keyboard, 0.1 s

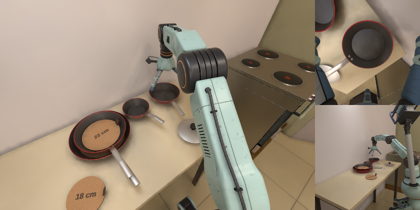R 42 461 666, -1 100 0, 64 0 77, 142, tips 0 -109 128, 95 55 129, -95 55 129. Base. Camera 571, 0 69 72, 100 0 0

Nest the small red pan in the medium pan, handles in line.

> thumb 0 2 2 index -2 -1 1 middle 2 -1 1
